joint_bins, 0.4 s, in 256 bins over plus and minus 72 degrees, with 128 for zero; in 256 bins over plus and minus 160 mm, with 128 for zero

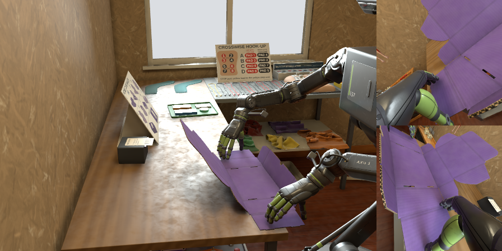R joints 27 49 -36 97 67 -56 -21, 485 -238 776, 2 1 -100, 70 72 2, 96, tips 16 -9 122, 21 106 124, 4 107 126, -13 107 122, -28 104 102. L joints 49 63 -87 125 8 -64 86, 422 240 775, 14 1 -99, -99 -5 -14, 96, tips 15 12 123, 21 -106 124, 4 -106 126, -12 -107 122, -27 -101 104. Torso joints 392. Base. Camera 802 1171 1447, -8 -93 -36, -100 9 -2

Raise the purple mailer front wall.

128 128 128 128 128 128 128 223 127 128 127 128 128 128 128 128 128 128 128 128 128 128 128 132 126 130 118 137 138 118 255 128 128 128 128 128 128 128 128 128 128 128 128 128 128 128 128 128 128 128
